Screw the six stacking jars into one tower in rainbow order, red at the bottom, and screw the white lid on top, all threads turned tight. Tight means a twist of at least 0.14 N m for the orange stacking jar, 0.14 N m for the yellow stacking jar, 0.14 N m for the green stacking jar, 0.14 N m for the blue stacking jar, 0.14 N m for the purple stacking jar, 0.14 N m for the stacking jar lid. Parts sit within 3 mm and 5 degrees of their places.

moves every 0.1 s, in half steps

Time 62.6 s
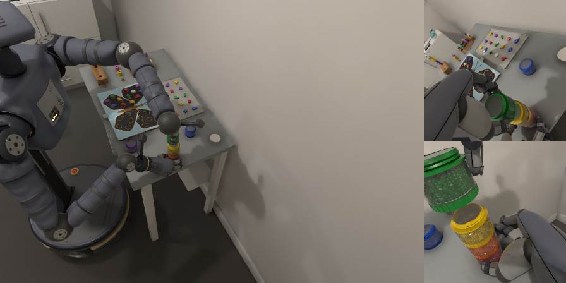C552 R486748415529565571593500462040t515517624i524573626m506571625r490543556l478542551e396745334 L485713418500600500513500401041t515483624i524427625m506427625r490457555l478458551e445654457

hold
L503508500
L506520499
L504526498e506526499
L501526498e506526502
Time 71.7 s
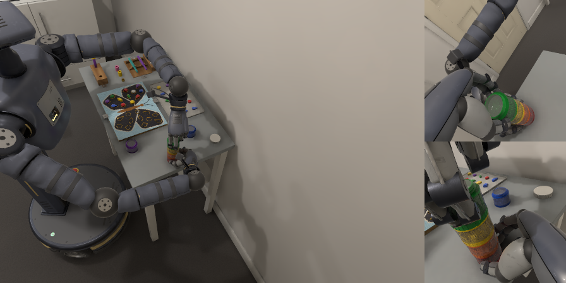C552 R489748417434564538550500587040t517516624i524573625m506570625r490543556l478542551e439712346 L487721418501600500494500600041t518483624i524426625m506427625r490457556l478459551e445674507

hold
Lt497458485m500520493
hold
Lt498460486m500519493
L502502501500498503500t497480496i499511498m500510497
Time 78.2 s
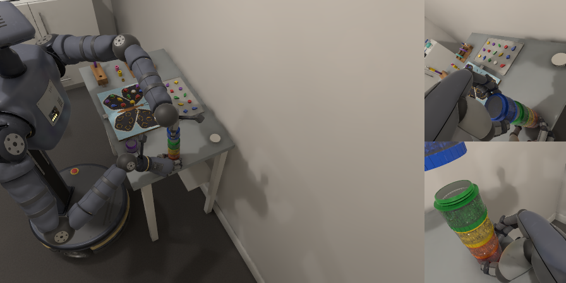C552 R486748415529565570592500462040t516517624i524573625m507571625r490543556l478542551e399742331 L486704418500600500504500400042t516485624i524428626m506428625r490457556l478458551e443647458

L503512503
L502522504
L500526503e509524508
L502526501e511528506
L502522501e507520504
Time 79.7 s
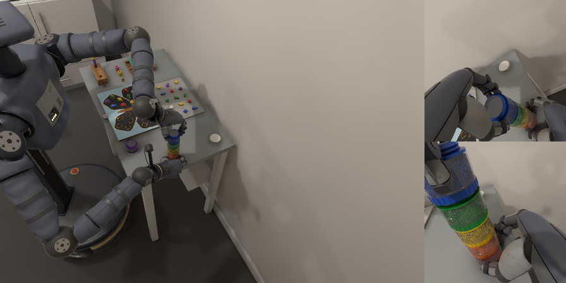C552 R487748415493565576600500509040t517516624i524573625m507571625r490543556l478542551e411725317 L487711418500600500415500448042t515485624i524428625m506428625r490457556l478458551e447653481

R513504500502452501500e545456496 L503506497499612502500e489500598
R513504503500450500500e537484521 L501506498499612502500
R511502506500450500500 L501506498500612500500
R509502508502452501500 L501506498498608499500e481526583
R509502508502454501500 L500506500497600500500
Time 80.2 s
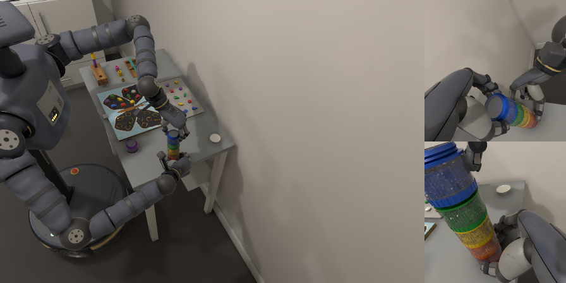C552 R488748416461564566586500551041t516516624i524573625m507571625r490543556l478542551e422719322 L487712417500600500410500544042t515485624i524428625m506428625r490457556l478458551e443656504

R506502508502456501500 L500506500499594502500
R505502509500460500500 L500506500500590500500
R505502507500462500500 L500506500500586500500
R505502507500462500500 L499506502499584502500
R504502508500462500500 L500506500499584502500e515576481
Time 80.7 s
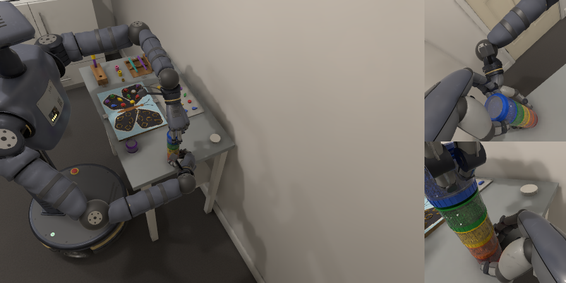C552 R489748417440565548562500578040t517516624i524573625m507571625r490543556l478542551e433716336 L486712417500600501469499595042t515485624i524428625m506428625r490457556l478458551e443666510

R504502508500464500500 L500506500499582502500e517590460
R502500507502470501500 L499506502499568502500e514568457
R501500506502478501500 L499506502500550500500
R500500503500488500500 L499506502500528500500
Rt501543485m499481493
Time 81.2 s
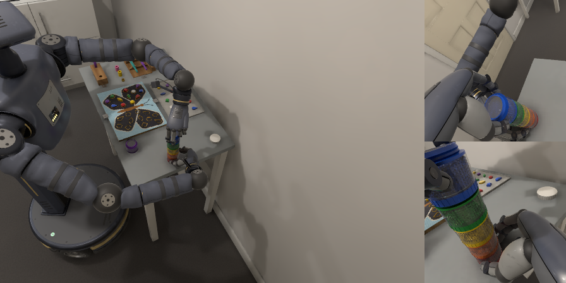C552 R489748417432564535545500589040t516516624i524573625m507571625r490543556l478542551e440711349 L486712417500600499514501599042t515485624i524428625m506428625r490457556l478458551e446679502

hold
L502504501
Lt501469492i498515496m500516494
Lt500491499i499505499m500505499
R502502501 L502504501500496500500t500501500i500499500m500499500
L499502502t500502500i500498500m500498500
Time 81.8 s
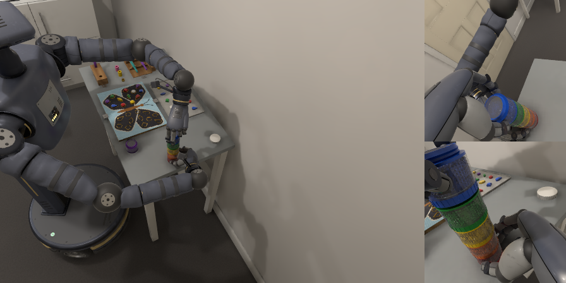C552 R489748417432564535545500589040t515516624i524573625m506571625r490543556l478542551e440711349 L486712417500600499512501599045t515487624i524427626m506427625r490457556l478458551e446679502

R500502500500502500500 L499500502502492501500t500502500i500497500m500497500
R500502497500510500500 L500500500502476501500t500503500i500496500m500496500
R499502494500522500500 L500500500500456500500t500507500i500488500m500488500r500501502l500500503
R496504492500532500500 L500500500501434498500t500504500i500491500m500491500r500502506l501502505
R494504492500538500500 L500500500500418500500t500501500r500502505l501503506
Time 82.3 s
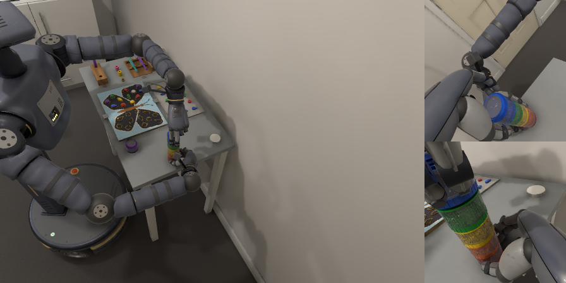C552 R489748417439565546560500580040t515517624i524573625m506571625r490543556l478542551e436715341 L486712417500600501473499596062t515493624i524416626m506416625r490459560l478459554e444678508

R494504492500540500500e456520430 L500498500500412500500r500503504l500501503
R494504492502542501500e455514435 L500500500500410500500t500498500r500502503l500500502e496480507
R492504494502542501500 L502500501500408500500r500501503l500500502
R492504494502544501500 L502500501498402499500
R491504495500546500500 L502498501498398499500
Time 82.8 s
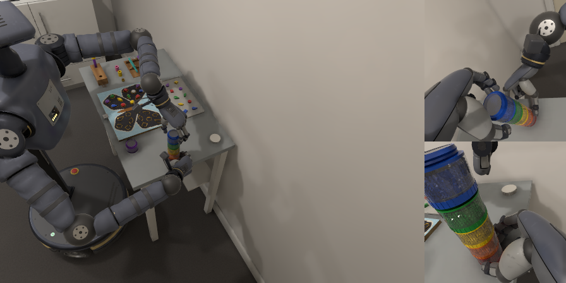C552 R489748416458565564584501554040t515517624i524573625m506571625r490543556l478542551e424718324 L486712418500600500414500551060t515491624i524415626m506415625r490461564l478460558e444672508

R489504494500550500500 L501500498500394500500r500499501l501500501
R488506495500550500500e477496468 L501500498502390501500r500499501e524480411
R487506497503548500500t504542485m499480493e467504468 L500500500502390501500r500499501e519478404
R487504500503546500500e458532488 L500500500502394501500r500500501l500501501e512452404
R486504501500548500500e445568517 L500502500502392501500e500422399
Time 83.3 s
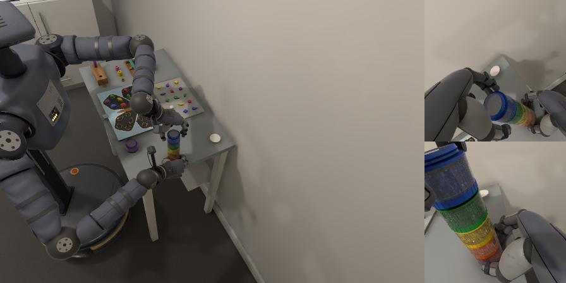C552 R487748415493565576600500509040t515517624i524573625m506571626r490543556l478542551e415720315 L486712418500600499415499447060t515491624i524415626m506415625r490460566l479461560e449665487

R487504503500550500500e441584537 L500500503502388501500e488416395
R489504501500552500500e444582549 L500498503501386498500e489460400
R492504501500552500500e449574559 L502496501501388498500e491498410
R494504501501544498500 L500500500502408501500e489502429
R496504502501532498500 L500500500500436500500e488490449
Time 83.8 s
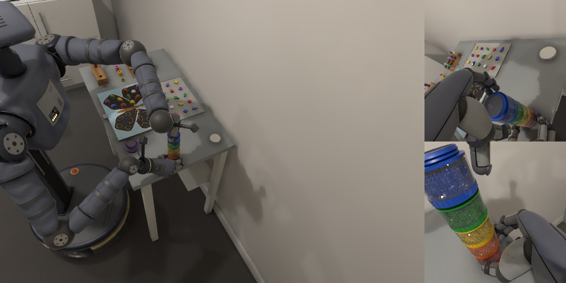C552 R486748415525564572594500467040t515517624i524573625m506571626r490543556l478542551e401739327 L486712418500600500494500400060t515491624i524415626m506415625r490460566l479461560e446655462

R496502502500518500500 L500500500500464500500
R499502502500508500500 L500500500e495494491
hold
hold
L503500500t500499500i500501500m500502500
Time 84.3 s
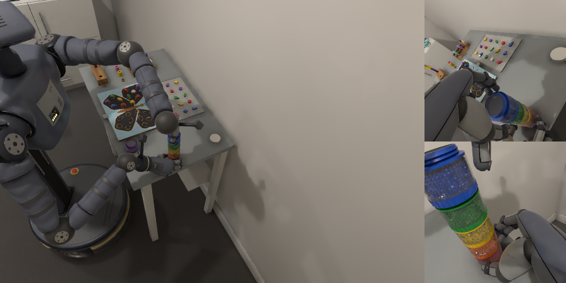C552 R486748415529564571592500462040t515517624i524573625m506571626r490543556l478542551e400742331 L486712418500600500504500400060t515491624i524415626m506415625r490460566l479461560e445654459

R499504502 L504500501t500495500i500504500m500505500
hold
Lt500495500i500505500m500505500
Lt500496500i500505500m500505500
Lt500496500i500505500m500505500
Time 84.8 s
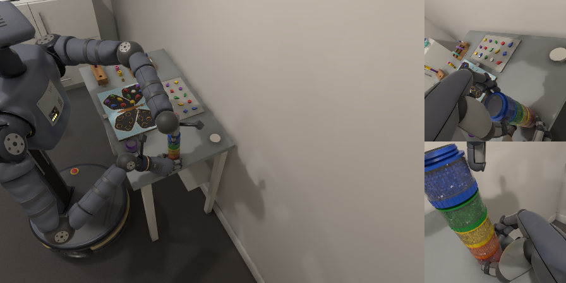C552 R486748415530564571592500462040t515517624i524573625m506571626r490543556l478542551e399742331 L487712418500600500504500400048t515485625i524422626m506423625r490460566l479461560e445654459

Lt500496500i500505500m500505500
Lt500501500i500506500m500499500
Lt500493499i499504499m500503499
R500504500500498500500 L501502498500504500500t501476495i498511498m500511497r500499498l500499498
R501504498500488500500 L501502498500524500500t503461488i498517495m499518494r500500497l501500497e505506519
R504504498500478500500 L500502500500550500500t504458485i498521494m499520493l501500497e511510540
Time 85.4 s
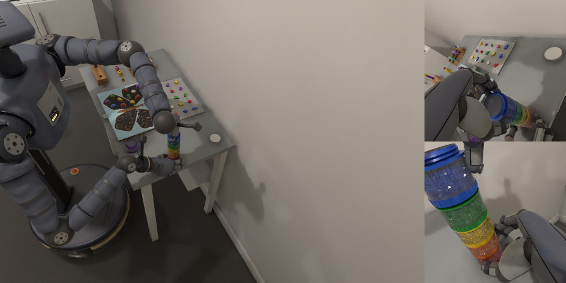C552 R486748415527564572594500465040t515517624i524573625m506571626r490543556l478542551e400741329 L487712418500600500497500400043t515483624i524425625m506425625r490460564l479461558e446654460

R507504501499464502500 L502504501499578502500t504458485i498523494m499522493r500500497l501499497e512506564
R510504500499454502500 L502502501499600502500r500500497l501500497e509500583
R510504500502448501500 L502502501498610499500l500500498
R510506500502448501500 L503504500498612499500r500500497l500500498
R512506502502450501500 L503504500500610500500e492488595
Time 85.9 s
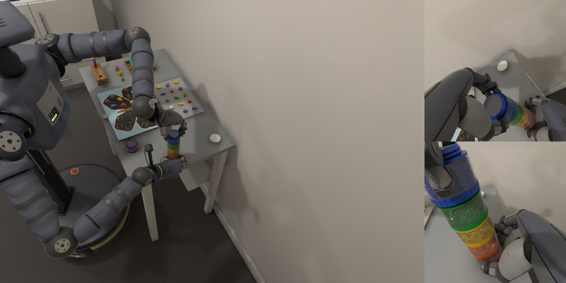C552 R487748415493564576600500509040t516516624i524573625m506570626r490543556l478542551e411724316 L487712418500600500414500449042t515482624i524426625m505426625r491460560l479460554e447654481

R512506502499452502500e545456498 L502504501500608500500r499499497l500499498
R512506502499452502500e537484521 L502504501500610500500
R511504506500450500500 L502504501499612502500
R509504508502450501500 L502504501499606502500r500499499l500499498
R508504506502452501500 L502504501500598500500e484526560
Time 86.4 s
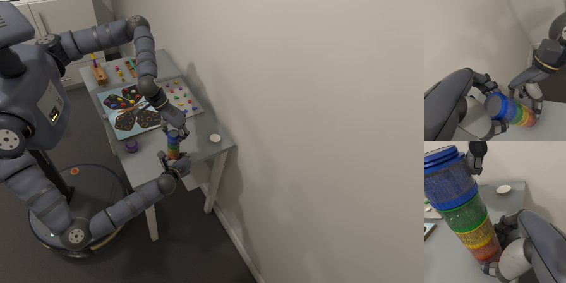C552 R488748416461564566586500551040t516516624i524573625m506570626r490543556l478542551e422719322 L486712418500600501411500545042t515482624i524426625m505426625r490459557l478459552e443657505

R505504507500456500500 L502504501500590500500
R505504507500460500500 L503504500499584502500r500499499
R505504507500462500500 L503504500497582503500
R504504508499462502500 L502504501499582502500
R504504508499462502500 L502502501499582502500e515570479
